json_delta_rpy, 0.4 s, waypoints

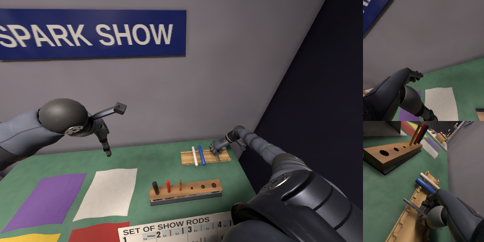R 429 -508 838, 2 -1 -100, 41 91 0, 6, tips 15 37 125, 21 59 123, 4 59 122, -13 69 122, -28 71 110. L 518 47 1204, 0 0 -100, -100 0 0, 96, tips 15 12 123, 21 -106 124, 4 -106 125, -13 -107 122, -28 -104 102. Base. Head -30 40. Camera 124 -43 1551, 66 -39 -64, -50 -86 0

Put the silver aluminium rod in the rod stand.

{"right": {"position": {"x": -12.1, "y": 17.7, "z": 80.7}, "rotation": {"roll": 4.4, "pitch": 3.5, "yaw": -2.2}, "grip": 0.00, "thumb": {"thumb_x": -0.4, "thumb_y": 15.0, "thumb_z": -5.2}, "index": {"index_x": -0.1, "index_y": -5.4, "index_z": -1.8}, "middle": {"middle_x": 0.5, "middle_y": -6.5, "middle_z": -2.9}, "ring": {"ring_x": 0.0, "ring_y": -0.1, "ring_z": 0.0}, "little": {"little_x": 0.1, "little_y": 0.7, "little_z": 0.0}}, "left": {"position": {"x": -0.5, "y": 0.3, "z": 0.3}}}
